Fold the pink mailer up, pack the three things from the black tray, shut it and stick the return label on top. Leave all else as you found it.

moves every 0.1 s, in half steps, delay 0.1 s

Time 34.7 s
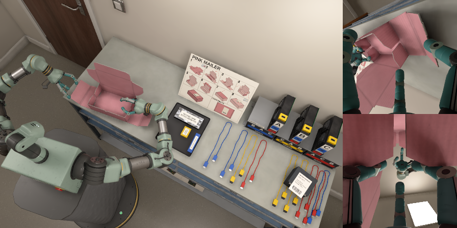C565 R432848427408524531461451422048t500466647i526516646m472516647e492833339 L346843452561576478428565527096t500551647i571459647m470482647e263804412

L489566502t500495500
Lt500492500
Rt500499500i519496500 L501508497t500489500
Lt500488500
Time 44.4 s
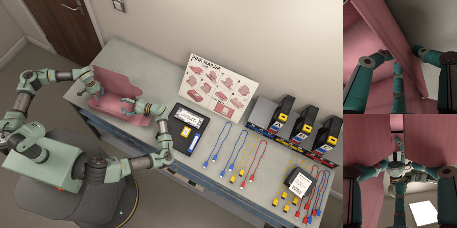C565 R432848426408524530462448424048t500468646i528516647m472516647e492833339 L386862448504600498407505535026t500532646i511490649m488490649e315796433

Li494507497m506507497
Lt500489497i484513489m516513489
Lt500478492i472520477m528520477
Lt500472488i466523468m533523468
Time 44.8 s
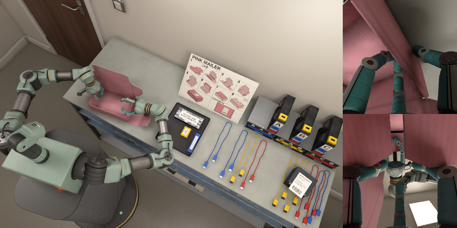C565 R432848426408524530462448424049t500468646i529517647m472516647e492833339 L386862448504600498407505535015t500528645i506494647m494494647e315796433

Li469520470m531520470
Rt500496501 L497498499
Li469518471m531518471
Ri512496500
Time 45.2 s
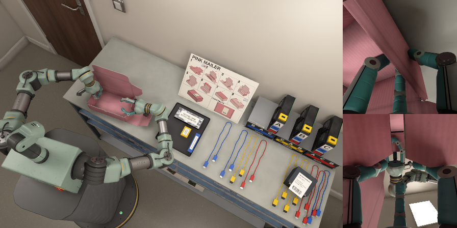C565 R432848427408524530462448424049t500468646i529516647m472516647e492833339 L385863448504600498406505535007t500523644i505498646m495498646e314796433

hold
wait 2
R486516500t500489500i518500499m494503500
R475506501t500478500i527505498m487508500
R470470497t500466498i537512496m480511500
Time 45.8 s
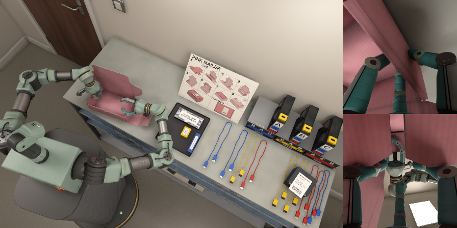C565 R432848427408524530462448424053t500465646i530516647m470517647e492833339 L385863448504600498407505535006t500523644i505498646m495498646e314796433

R465430486495504508500t500464497i539514495m482511500
R452398461473512521500t500470495i531513493
R435374437450522538500t500491498i508507498
R415388423438524543500t500509502i488501503
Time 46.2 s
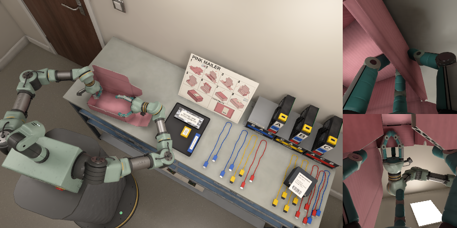C565 R426838425408522531462442428121t500427643i569530642m451529647e495831335 L385863448504600497407505535006t500523644i505498646m495498646e314796433

R400412426439524542500t500514504i482498505m499500500
R381448456456516532500t500512503i484497504
R364480486472510520500e467530542
R343504517
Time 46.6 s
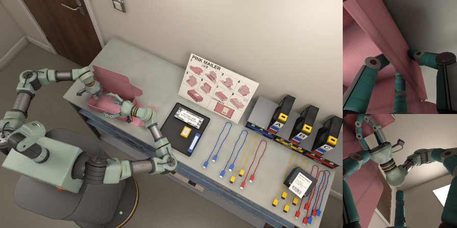C565 R411826415408513538469417453103t500440647i553530646m450529647e495832332 L385862448504600498407505535006t500523644i505498646m495498646e314796433

R330516533
R329524540
R341528540
R370534541
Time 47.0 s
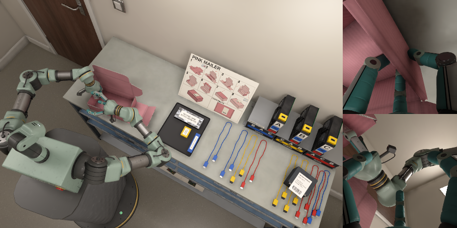C565 R387828420408512538471415457101t500442647i551529647m450529647e484838348 L385863448504600498407505535006t500523644i505498646m495498646e314796433

R398536537
R437530527
R465518515
R487508506
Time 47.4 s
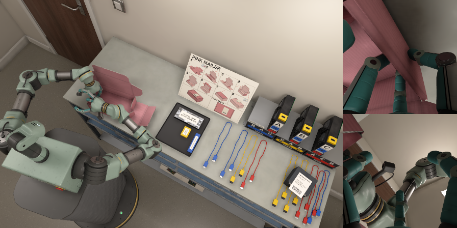C565 R371834426408512538471415457101t500442647i551529647m450529647e474842355 L385863448504600498407505535006t500523644i505498646m495498646e314796433

hold
hold
hold
R498512497502500499500
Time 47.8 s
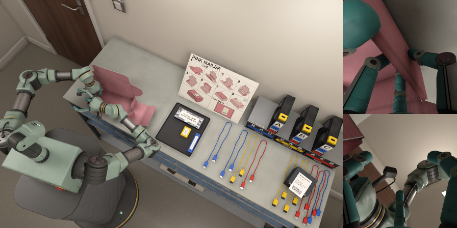C565 R371835427408512538471415457101t500442647i551529647m450529647e473842356 L385863448504600498407505535006t500523644i505498646m495498646e314796433

R498526497502502499500
R498540497 L499502498
R498544497 L499508498
R498546497 L501516497
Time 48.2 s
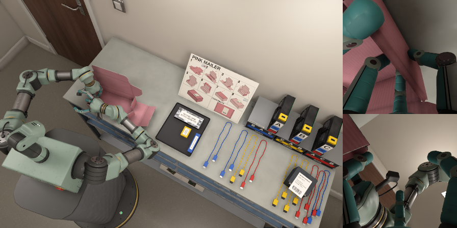C565 R371838427409512539470416456097t500446647i551529647m450529647e473844354 L385863448504600498407505535005t500522643i505499645m495499646e314796433

R496550493 L500522496i469516472
R493544493t500489500 L500522496
R492538491t500483500 L498520497500500500500t500483492
Rt500477499
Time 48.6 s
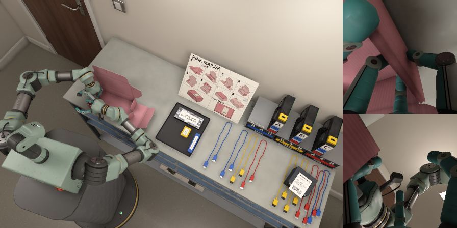C565 R372841427409511541469418453089t500458646i551529647m450529647e472846353 L385864448504600499406504535004t500520642i505501645m496501645e314797432

R489526490t500473499 L499518498
R489506490t500470498 L499512498
R490486492t500466498 L499506498
R491484494t500465497 L499504498
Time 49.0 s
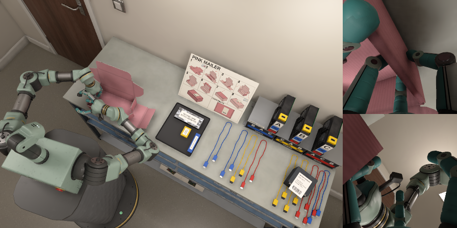C565 R371840427409512540469418453094t500451646i551529647m450529647e472845353 L385864448504600499406504535004t500520642i505501645m496501645e315797432

Rt500468496 Lm530514472
R497500499t500473495
hold
hold
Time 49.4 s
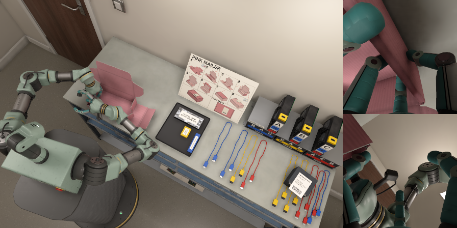C565 R370838426409512539470416455103t500438646i551529647m450529647e473844354 L385864448504600498406504535004t500520642i505501645m496500645e315797432

Rt500481496
Rt500482496
R500508500t500483496
R500506500t500484497 L498508497
R500512500 L498510497
R502524499t500486497 L499514498
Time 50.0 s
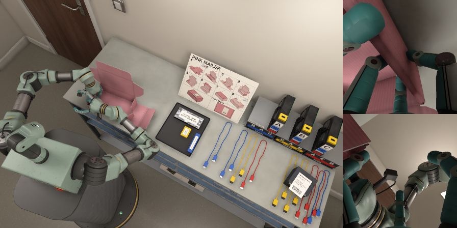C565 R370837426409512539470416455104t500437646i551529647m450529647e473844355 L385864448504600498406504535004t500520642i505501645m496500645e315797432

R502546499 L499520498
R502566499t500487498 L499526498
R499568498t500485498
hold
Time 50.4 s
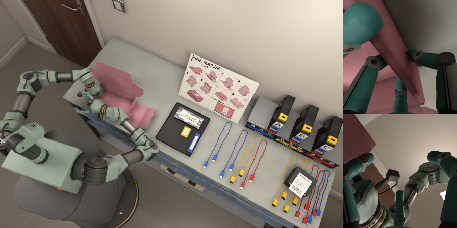C565 R371840427409511540469418452095t500450647i551529647m450529647e472845353 L385865448504600499406504535004t500520642i505501645m496501645e315797432

Rt500473497 Lm530514473
R489538493t500468497
R489510493t500464496 L498514497
R490486495t500462495 L499510498
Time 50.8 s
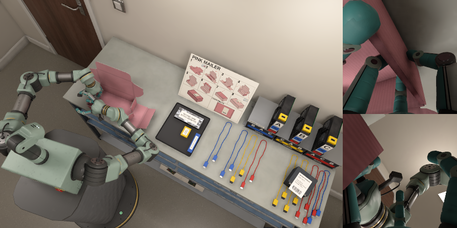C565 R372841427409511541468419452092t500454646i551529647m450529647e472846353 L385865448504600499406504535004t500520642i505501645m496501645e315798432

R490482495t500460494 L499508498
Rt500464493
Rt500470493
hold
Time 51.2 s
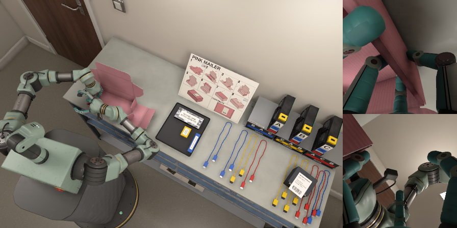C565 R370838426409512539469416454104t500436646i551529647m450529647e473844355 L385865448504600498406504535004t500520642i505501645m496501645e315798432

Rt500478494
R502512499t500480495
Rt500482496 L500498500500500500500
Rt500484497
Rt500486497
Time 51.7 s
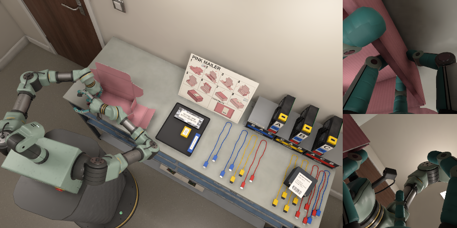C565 R370837426409512539470416455105t500434646i551529647m450529647e473844354 L385865448504600498406504535004t500520642i505501645m496501645e315797432

Rt500487498 L500500500
Rt500488498 L499498498
Rt500489498
Rt500490498 Li469514472
Rt500491498 Li470514473m529514473
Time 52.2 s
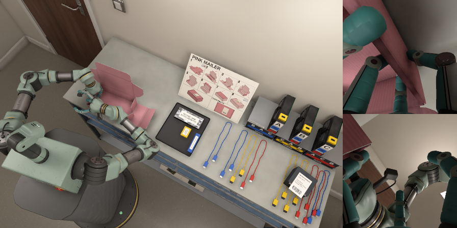C565 R370838426409512539470416455103t500437646i551529647m450529647e473844354 L385865448504600498406504535004t500520642i505501645m496501645e315797432

Rt500492499 Lm528514473
Rt500492499 Li472514473
Rt500493499 Lm527514473
Rt500493499 Li473514473m526514473
Rt500494499 Lm525514473
R498504497496502500500t500505500i493497500m506497500 Lt500490496i486508487m513508487
